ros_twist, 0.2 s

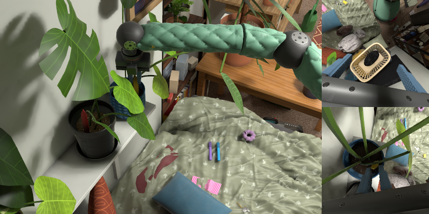R 715 -936 1372, -5 -15 -99, -94 35 0, 17. L 534 -99 1518, 0 0 -100, 0 100 0, 110. Camera 884 -38 2160, -20 -67 -71, -96 28 1

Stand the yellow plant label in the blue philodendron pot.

right_twist: {linear: {x: 0.001, y: 0.001, z: -0.007}, angular: {x: 0.00, y: 0.00, z: 0.00}}
right_gripper: {position: 0.016}
left_twist: {linear: {x: 0.000, y: 0.000, z: 0.000}, angular: {x: 0.00, y: 0.00, z: 0.00}}
left_gripper: {position: 0.110}
